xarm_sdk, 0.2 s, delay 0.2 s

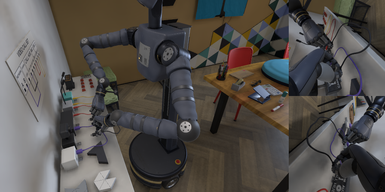R 466 -9 45, 61 -4 -80, 8 100 1, 3, tips 15 34 125, 16 62 126, 7 44 64, -10 41 57, -21 40 52. L 479 127 47, 60 -8 -79, 11 99 -2, 4, tips 15 -33 124, 15 -60 126, 7 -45 63, -10 -43 56, -22 -42 51. Base. Camera 523 799 710, -37 -74 -57, -89 46 -2
right.set_servo_cartesian([465.9, -8.9, 44.9, 179.5, 37.3, 175.3])
right.set_gripper_position(28)
right.move_thumb(14.5, 34.4, 124.5)
right.move_index(15.8, 61.6, 125.9)
right.move_middle(6.9, 43.6, 64.3)
right.move_ring(-9.7, 40.9, 56.9)
right.move_little(-21.3, 40.0, 51.7)
left.set_servo_cartesian([479.2, 126.9, 46.9, -178.3, 37.5, 175.0])
left.set_gripper_position(39)
left.move_thumb(15.3, -33.2, 124.4)
left.move_index(15.5, -60.2, 126.1)
left.move_middle(6.6, -45.0, 62.9)
left.move_ring(-9.8, -43.0, 55.9)
left.move_little(-21.8, -41.6, 51.1)
base.move(0.0, 0.0, 0.0)

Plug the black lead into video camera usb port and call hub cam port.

right.set_servo_cartesian([465.7, -7.9, 46.4, 179.4, 37.3, 174.8])
right.set_gripper_position(0)
right.move_thumb(16.5, 44.4, 121.5)
right.move_index(17.2, 50.9, 122.8)
right.move_middle(6.9, 44.6, 63.0)
right.move_ring(-9.9, 43.0, 55.7)
right.move_little(-21.3, 41.2, 51.5)
left.set_servo_cartesian([479.0, 126.7, 46.8, -178.3, 37.5, 175.0])
left.set_gripper_position(0)
left.move_thumb(15.8, -43.7, 121.3)
left.move_index(17.3, -49.1, 123.1)
left.move_middle(6.6, -45.1, 62.9)
left.move_ring(-9.9, -43.2, 55.8)
left.move_little(-21.4, -41.6, 51.0)
base.move(-0.1, 0.0, 0.0)
